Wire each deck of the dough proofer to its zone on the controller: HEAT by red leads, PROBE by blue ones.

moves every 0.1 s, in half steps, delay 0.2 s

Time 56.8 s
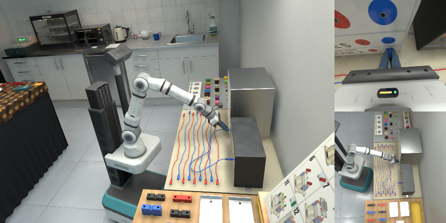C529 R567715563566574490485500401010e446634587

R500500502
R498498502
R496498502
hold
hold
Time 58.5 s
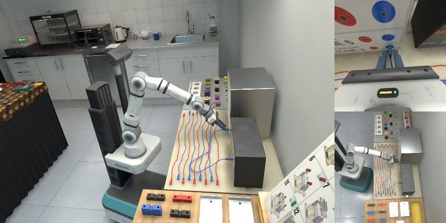C529 R563712563567574489484499401020e442632588

R469488437502530502500
R471496425502536502500
R471500419500538504500
R471500419500538504500
R471500419502538502500
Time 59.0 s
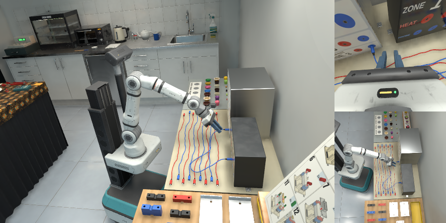C529 R555708548561575474461500408020e435631588

R471500419502538502500
R471500421500538504500
R471500421500538504500
R471500421502538502500
R469502419502538502500
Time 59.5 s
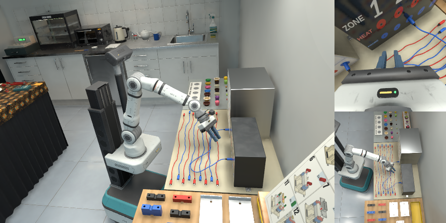C529 R547708527547577456432500427020e437631584

R469502419502538502500
R471500421502538502500
R471502421502538502500
R471504421502536502500
R473504421502536500500
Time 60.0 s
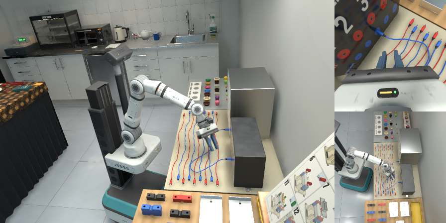C529 R539708506528579445411500454020e443634579

R477506421502538500500
R485512419502538502500
R493518420502538502500
R503522420502536500500
R509526424502534500500
